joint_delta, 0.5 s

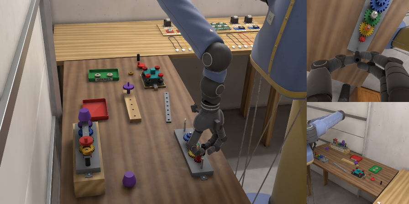R joints 100 -12 -109 104 -68 5 4, 497 292 100, -1 -1 -100, -93 -35 1, 6, tips 0 -18 159, 15 13 161, -15 9 159. Torso joints 794. Base. Camera 884 1310 915, -17 -85 -50, -98 18 2

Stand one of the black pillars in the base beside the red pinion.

R494499495498503494499494t500502499i500494497m500500500 B500500500
